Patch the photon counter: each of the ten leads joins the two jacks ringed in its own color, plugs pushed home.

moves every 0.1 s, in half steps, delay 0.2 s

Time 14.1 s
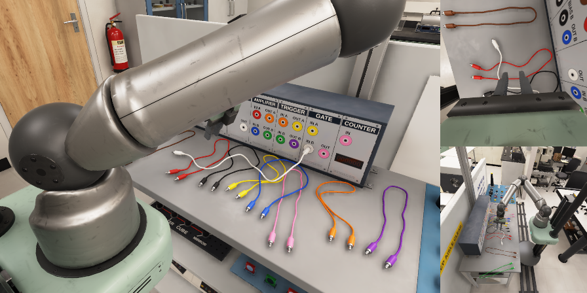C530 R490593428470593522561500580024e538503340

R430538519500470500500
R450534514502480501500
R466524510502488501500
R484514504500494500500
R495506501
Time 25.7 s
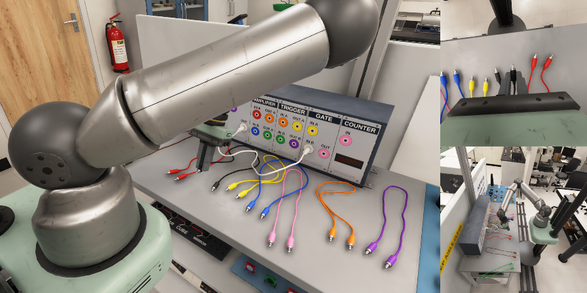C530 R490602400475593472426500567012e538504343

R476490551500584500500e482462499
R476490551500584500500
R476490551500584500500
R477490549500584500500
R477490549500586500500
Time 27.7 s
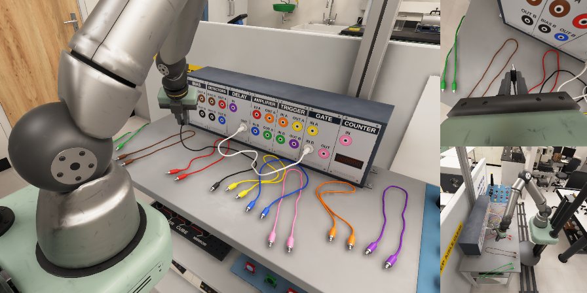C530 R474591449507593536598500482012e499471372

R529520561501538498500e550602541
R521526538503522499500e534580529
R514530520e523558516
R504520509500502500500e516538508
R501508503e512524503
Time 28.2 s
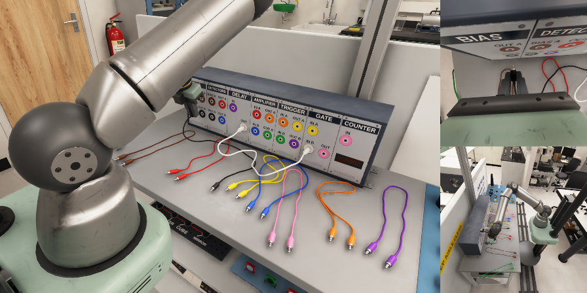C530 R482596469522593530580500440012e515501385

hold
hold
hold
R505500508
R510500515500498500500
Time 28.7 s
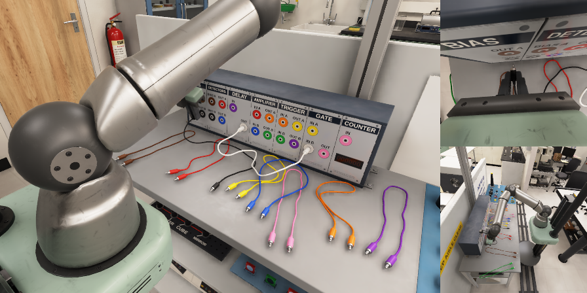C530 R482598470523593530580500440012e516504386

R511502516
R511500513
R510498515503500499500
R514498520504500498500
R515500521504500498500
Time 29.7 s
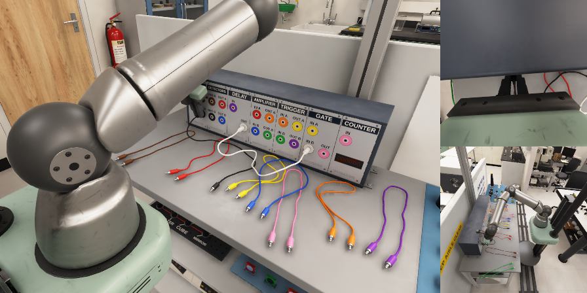C530 R485598474522593529580500440012e516506387

R498500499
hold
hold
R498500499500500500513
hold
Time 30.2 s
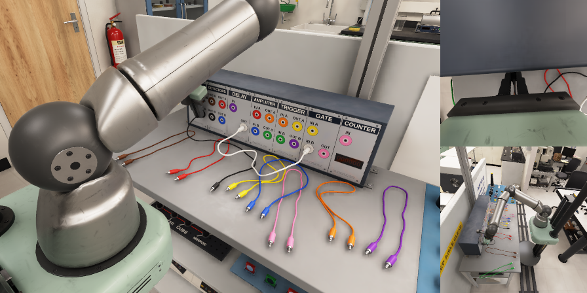C530 R485598474522593530580500441012e517505387

hold
hold
R499492495
R491474488
R488460474500492500500
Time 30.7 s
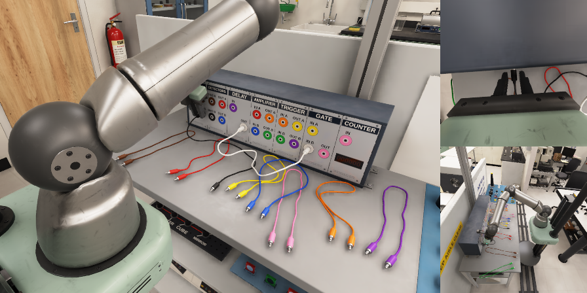C530 R485598474522593530581500441025e516505387

R487454460500476500500
R495464446500456500500e537476434
R505484440500436500500
R514502438499424502500
R515506439499418502500
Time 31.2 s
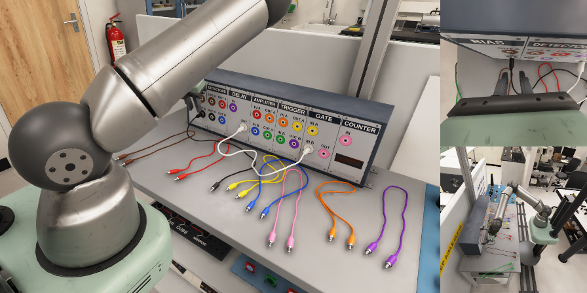C530 R483588463514592535593500463025e524498372

R515506439500418500500
R515508437500420500500
R515508437500418500500
R515506439500418500500e529534436
R514506438500418500500e513506452
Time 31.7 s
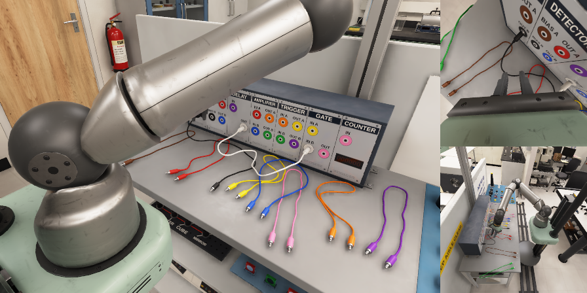C530 R486589447488593536595500530025e535504352

R515506437500418500500e505496464
R516506438501418498500e504498470
R515508437501418498500e501498482
R512506437500418500500e502500489
R516506438500418500500e499500497
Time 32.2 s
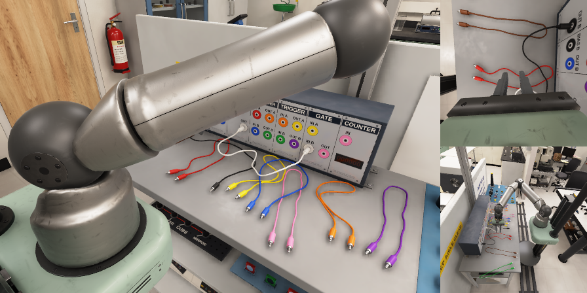C530 R491591430467593518547500588025e540508339

R516508438500418500500e502506497
R515506437498420499500e496492502
R516510435498420499500e496488502
R515520432500420500500e502504497
R518532431500428500500e506514490
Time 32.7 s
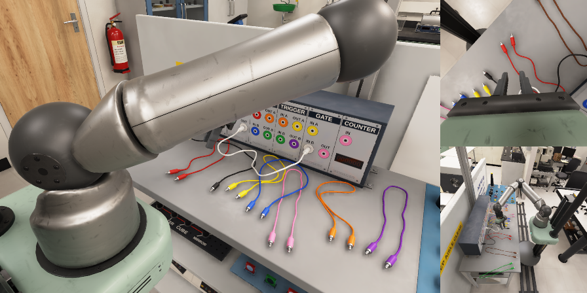C530 R495593412464593489471500596025e540507337

R516538438500442500500e501496491
R512536449500458500500e495486501
R507530465500472500500e498494499
R505520480500484500500
R503508490
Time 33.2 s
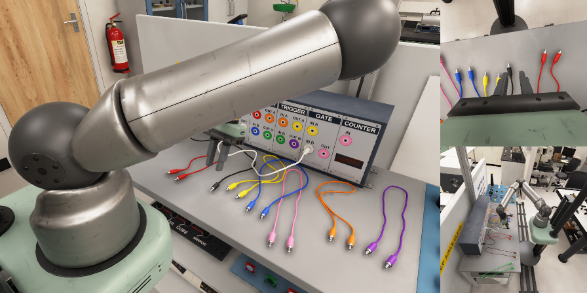C530 R499601395477593470421500562025e540507336

R501502498
hold
hold
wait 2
R502520501501500498494
R502540501
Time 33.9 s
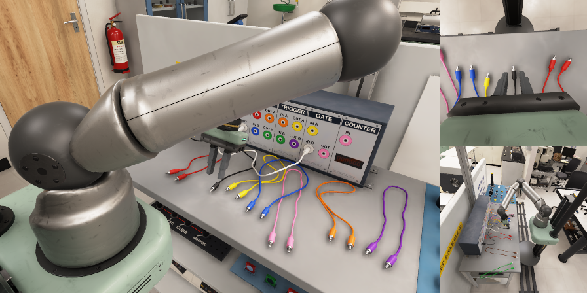C530 R500604392479593469417500556025e540507335

R502542501
R500532500
R500522500500498500500e500506512
R500514500e496494514
Re493484512
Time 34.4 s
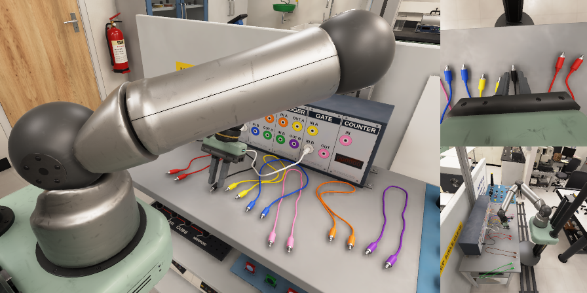C530 R500612392479593469417500556019e541512338

R500502500500500500482e493480508
Re497490505
hold
hold
hold
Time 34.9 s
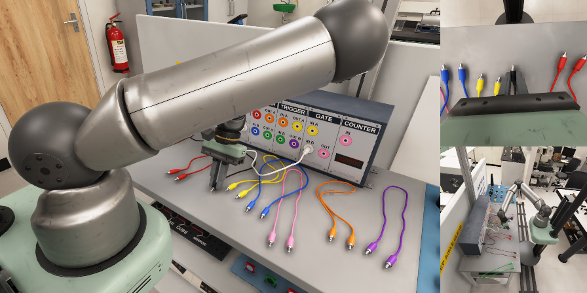C530 R500614392479593469417500555012e540509340

Re507518488
Re516544477
Re519556472
Re516556477
R500498500e513558478
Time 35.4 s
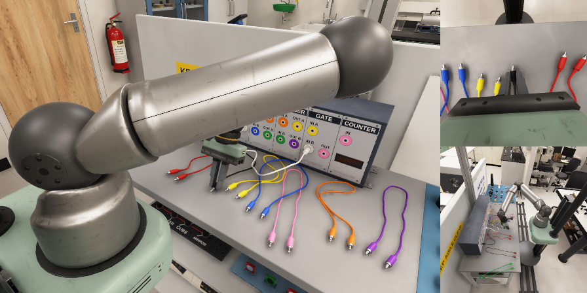C530 R500614392479593469417500555012e542514338

R500484500500506500500e509544473
R499466502500514500500e504514474
R496446507500528500500
R492434514499546502500
R485446528499564502500
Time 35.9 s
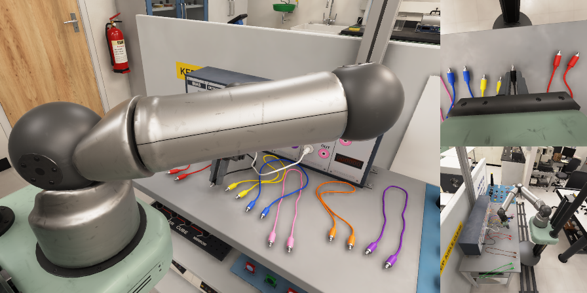C530 R500608393477593471422500562012e545525331

R482468543500576500500
R477484549500582500500
R475488550500582500500
R475490550500582500500
R477490549502582501500
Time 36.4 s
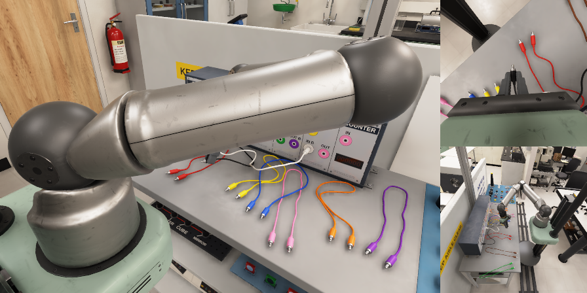C530 R495598403464593491477500597012e543517326

R477490549502584501500e486458503
R477490549500584500500e480444518
R476488551500582500500
R477488549500582500500
R479490546500578500500
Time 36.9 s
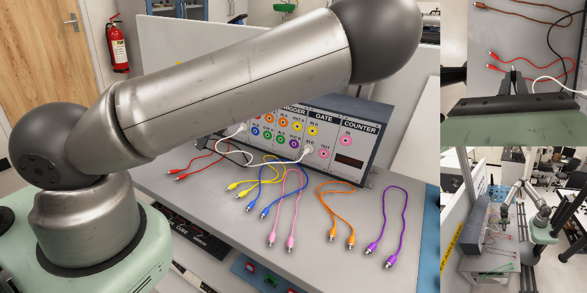C530 R488595417469593520554500584012e540506328

R481490544499574502500
R482492543499570502500e422414577
R486492547500570500500e423432578
R490492552500572500500
R500494566500576500500e471502571
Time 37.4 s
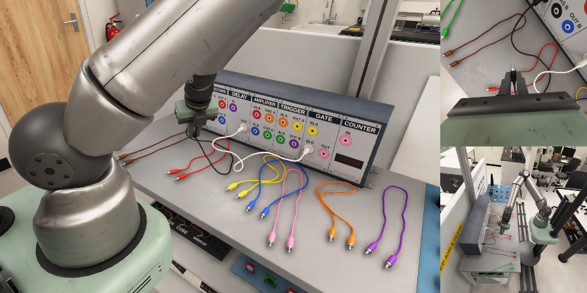C530 R483592431492593536597500522012e518477350

R512496582500580500500e496534572
R524500592500574500500e512556573
R530502590500564500500e509558571
R532512575500550500500e512562558
R526520558500536500500e514560546
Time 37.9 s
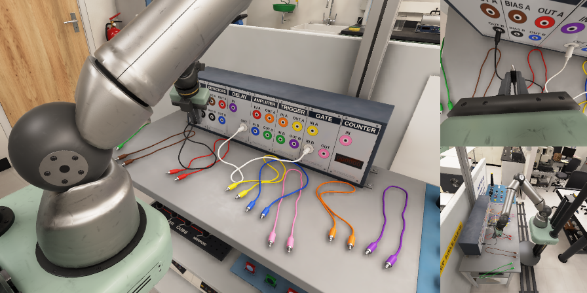C530 R487591453517593533589500455012e516485370

R520526537503520499500e519556530
R513528522501508498500e521550515
R507520509500502500500e515534506
hold
hold
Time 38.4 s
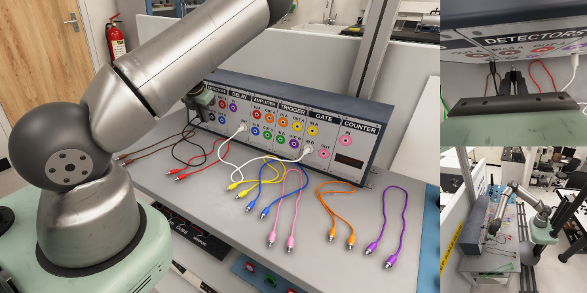C530 R491597463523593530580500440012e520498378

R500502500
R500502500
hold
hold
hold
R505500508
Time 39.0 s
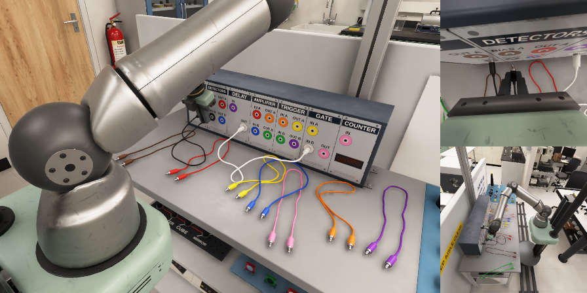C530 R491598463522593530580500440012e520500378

R511498513
R511498516
R511500516501498498500
R511500513
R514498515504500498500
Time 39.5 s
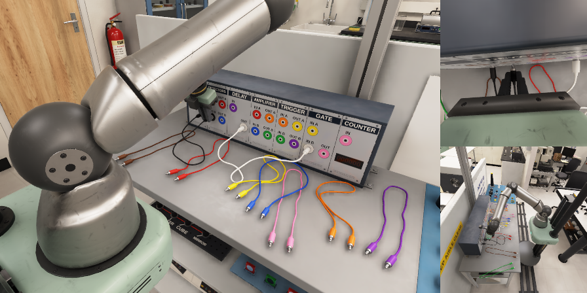C530 R493598466522593530580500440012e520501379

R514498520
R515498521
R511498516
R511498513
R506498506
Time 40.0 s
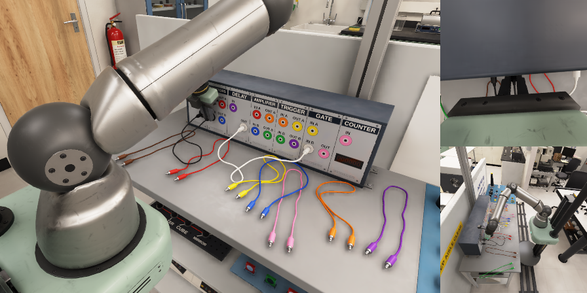C530 R494598467523593530580500440012e520502380

R499500497503500499500
R498500496500500500500
hold
hold
R498500496499500502513
hold
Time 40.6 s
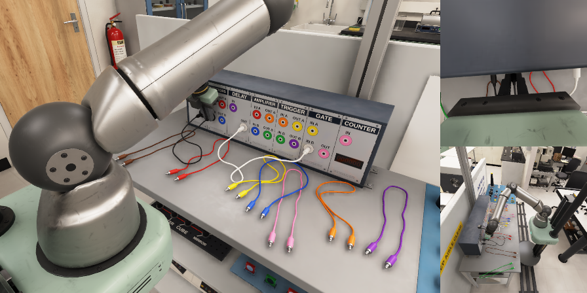C530 R494598467523592531580500440012e520501379

hold
hold
R498490496
R491472488
R489458472500492500500
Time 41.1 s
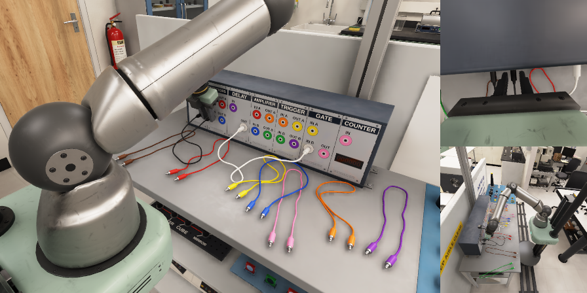C530 R494598467522593530580500440025e521501379

R491452457500476500500
R502464443500456500500
R515488432500434500500
R525504427500422500500
R527506428500418500500
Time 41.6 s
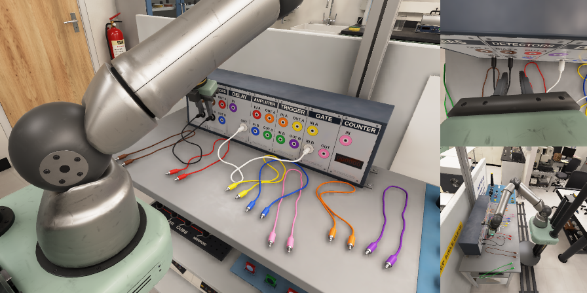C530 R493588456514593535593500462025e526493362

R524506428500418500500
R525508427500418500500
R526508425500418500500e544574403
R526506425500416500500e531566416
R527506428500416500500e510524441
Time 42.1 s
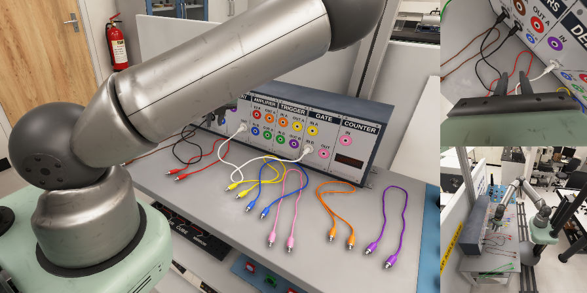C530 R500589435486593535592500538025e540506333

R526508429500416500500e498494461
R525508427500416500500e495488474
R526506425500418500500e498500476
R526506425501418498500e497496486
R528508426501416498500e498498492
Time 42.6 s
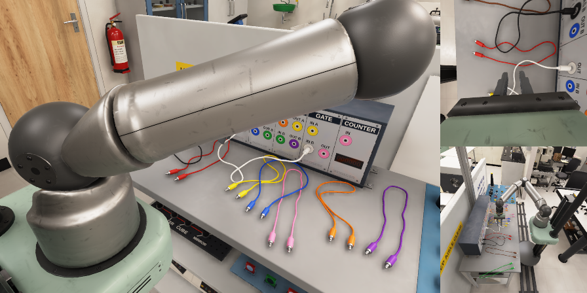C530 R507591414465593514538500593025e540508320

R527506428498416499500e497490498
R527508428498418499500e496490495
R526512425500420500500e499502486
R528520421500424500500
R528530426500434500500e499502478
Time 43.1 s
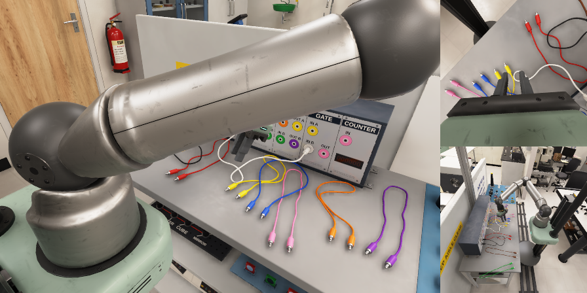C530 R514593396464593488468500595025e540506318

R524540433500448500500e493486484
R519538444500462500500e494490487
R514528462501474498500
R509516477499486497500
R503508490498494499500
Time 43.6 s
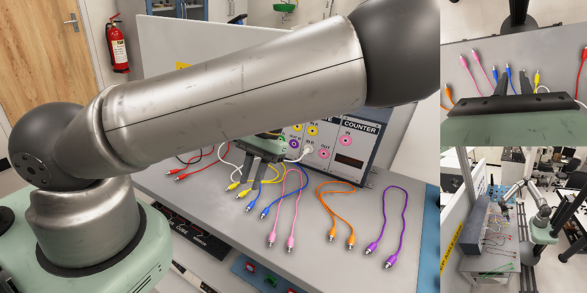C530 R521601377476593471422499563025e539506313

hold
hold
hold
hold
R502520501500500500494
R502540501
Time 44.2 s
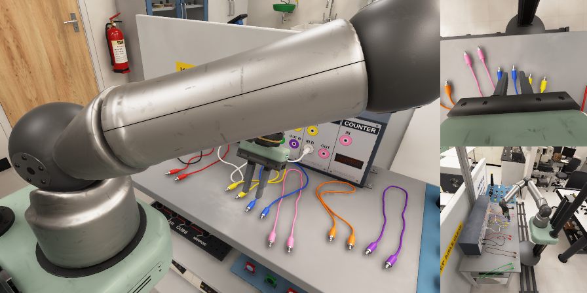C530 R522604374479593469418500557025e539507312

R502542501
R500532500
R500522500
R500514500
hold
